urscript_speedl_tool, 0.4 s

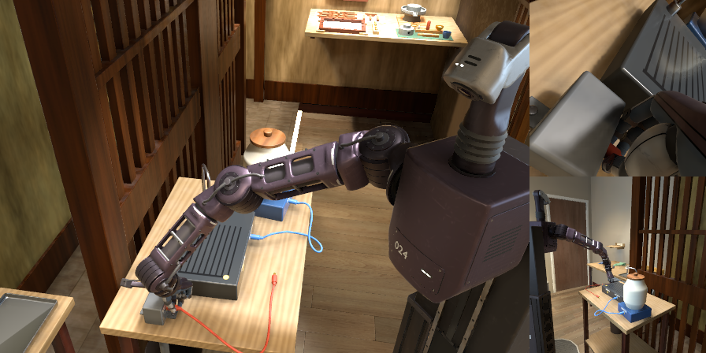R -207 946 790, 3 99 -16, 25 15 96, 6, tips 11 32 103, 21 51 106, 4 50 106, -9 36 47, -19 35 43. Base. Camera 980, 1 57 82, 100 -2 0

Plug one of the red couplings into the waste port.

speedl(in_tool([-0.011, 0.001, -0.001, 0.00, 0.00, 0.00]), a=5)
rq_move(255)
set_thumb([-0.009, -0.017, 0.036])
set_index([0.005, 0.015, 0.015])
set_middle([0.000, 0.011, 0.013])
set_ring([0.000, 0.000, 0.000])
set_little([0.000, 0.000, 0.000])
set_base([0.000, 0.000, 0.000])
